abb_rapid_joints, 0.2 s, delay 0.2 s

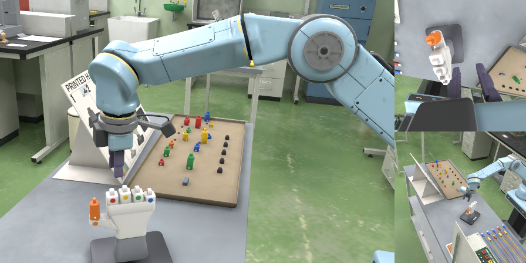R joints 1 47 5 61 -30 82 -54, 711 1 1082, 4 -5 -100, 56 -82 6, 28. Torso joints 582. Base. Camera 474 633 1430, 13 -92 -37, -98 -17 7
MoveAbsJ [1.3,47.3,4.8,61.3,-30.4,82.3,-53.9], vmax, fine, tool0;
g_MoveTo 27.8;
Set_torso [581.8];
Set_base [0.0,0.0,0.0];

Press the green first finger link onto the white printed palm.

MoveAbsJ [13.1,45.0,8.5,68.6,-29.8,75.6,-72.7], vmax, fine, tool0;
